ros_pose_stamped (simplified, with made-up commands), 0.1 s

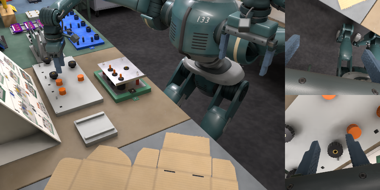R 508 -330 75, 0 0 -100, 68 73 0, 46. L 308 319 284, 0 0 -100, 0 -100 0, 110. Base. Camera 958 595 657, -57 -57 -60, -71 70 0
right_pose: {position: {x: 0.5077, y: -0.3305, z: 0.0748}, orientation: {x: -0.367, y: -0.930, z: 0.000, w: 0.003}}
right_gripper: {position: 0.0460}
left_pose: {position: {x: 0.3084, y: 0.3192, z: 0.2837}, orientation: {x: 1.000, y: 0.001, z: 0.001, w: 0.000}}
left_gripper: {position: 0.1100}
base: {forward: 0.0000, left: 0.0000, turn_left: 0.000}

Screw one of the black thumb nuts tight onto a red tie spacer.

right_pose: {position: {x: 0.5261, y: -0.3493, z: 0.0687}, orientation: {x: -0.314, y: -0.950, z: -0.001, w: -0.002}}
left_pose: {position: {x: 0.3085, y: 0.3192, z: 0.2835}, orientation: {x: 1.000, y: 0.001, z: 0.001, w: 0.000}}
base: {forward: 0.0001, left: 0.0001, turn_left: 0.000}
